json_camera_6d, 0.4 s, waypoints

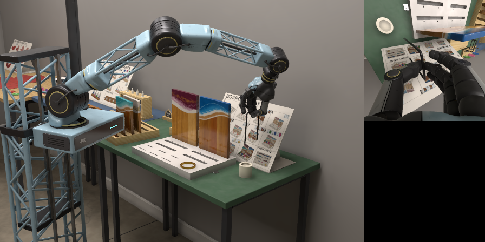R 308 -41 2033, -25 73 64, -49 -67 56, 0, tips 0 -13 176, 30 19 178, 0 6 175, -30 19 178. Base. Camera 812, 0 -96 -29
{"arm": {"position": [0.308, -0.041, 2.033], "rotation": [-0.835, 0.168, -0.524, -0.488, -0.667, 0.563], "gripper": 0.000, "thumb": [0.000, -0.013, 0.176], "index": [0.030, 0.019, 0.178], "middle": [0.000, 0.006, 0.175], "ring": [-0.030, 0.019, 0.178]}, "base": [0.000, 0.000, 0.000]}

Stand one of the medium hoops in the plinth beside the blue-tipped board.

{"arm": {"position": [0.300, -0.028, 1.993], "rotation": [-0.942, 0.104, -0.318, -0.297, -0.696, 0.654], "gripper": 0.000, "thumb": [0.000, -0.011, 0.175], "index": [0.030, 0.019, 0.178], "middle": [0.000, 0.004, 0.174], "ring": [-0.030, 0.019, 0.178]}, "base": [0.000, 0.000, 0.000]}
